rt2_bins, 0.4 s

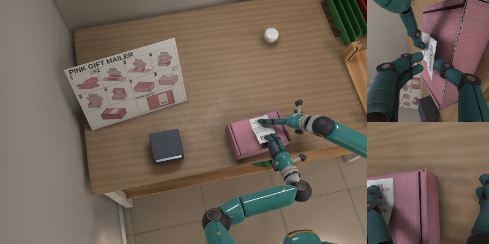R 600 -213 859, 56 21 -80, -6 -95 -30, 126, tips 0 -89 137, 12 88 138, -12 88 138. L 513 -119 913, 91 -6 -42, -42 2 -91, 16, tips 0 18 146, 12 -15 147, -12 -15 147. Base. Camera 281 317 2146, 32 -12 -94, -35 -94 0

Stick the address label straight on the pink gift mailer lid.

0 128 128 128 128 128 128 0 128 127 128 128 128 128 128 128 128 128 128 128 128 128 128 225 128 127 128 128 128 128 128 128 128 128 128 128
